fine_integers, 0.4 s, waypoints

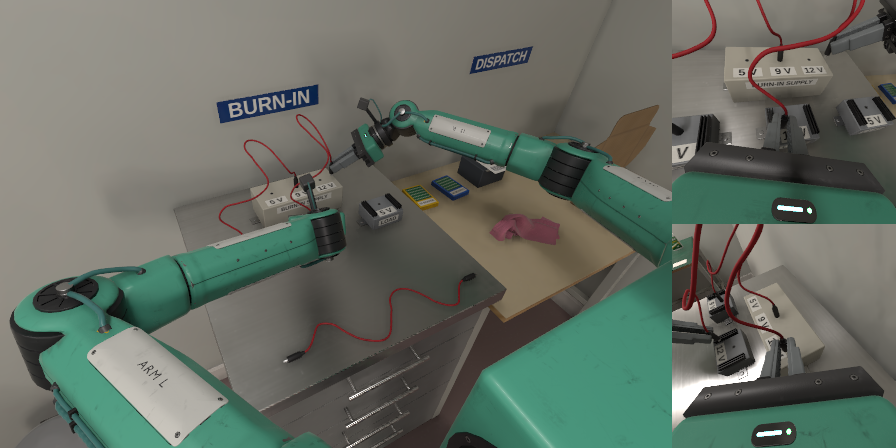R 816 -95 120, 28 77 -58, 94 -34 0, 10. L 686 31 83, 78 -25 -57, -31 -95 -1, 10. Base. Camera 90 299 648, 66 -36 -66, -47 -88 2
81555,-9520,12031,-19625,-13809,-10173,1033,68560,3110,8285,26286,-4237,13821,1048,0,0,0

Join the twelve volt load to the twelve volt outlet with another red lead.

83545,-7182,10732,-19784,-13796,-10203,34,70813,872,7101,26375,-4116,13690,0,9,-6,-2
